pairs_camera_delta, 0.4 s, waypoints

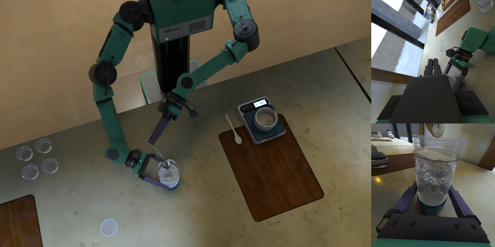R -59 205 1340, 90 44 6, -38 84 -38, 74. L -114 58 1204, -52 86 0, -40 -24 88, 2. Camera 1363, 0 -42 -91

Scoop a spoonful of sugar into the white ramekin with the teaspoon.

R: position x=+0 y=+0 z=+0 rotation rx=+0.1 ry=+0.0 rz=+0.0 grip=-6 | L: position x=+15 y=+34 z=+22 rotation rx=+11.2 ry=-6.9 rz=+3.2 grip=-2
